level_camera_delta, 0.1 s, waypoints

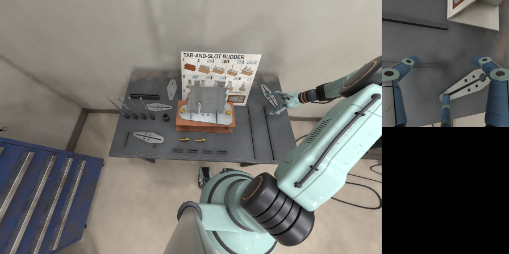R 512 694 423, -45 86 24, 48 0 88, 114, tips 0 -65 147, 57 33 147, -55 35 146. Base. Camera 1500, 0 93 37, 100 0 0

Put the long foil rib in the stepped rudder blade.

R497501473498502500501t500500500i500500500m496495500 B500500500
